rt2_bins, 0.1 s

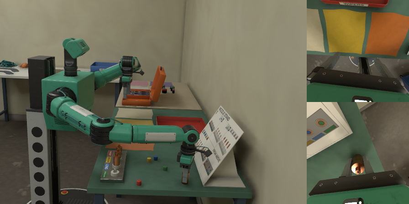R 740 -440 27, 0 0 -100, -18 -98 0, 32. L 351 181 239, 0 0 -100, 0 -100 0, 110. Base. Camera 684 -1715 713, -8 96 -26, 99 10 5

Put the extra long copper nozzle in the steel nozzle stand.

0 125 128 132 128 128 128 254 128 128 128 128 128 128 0 128 128 128
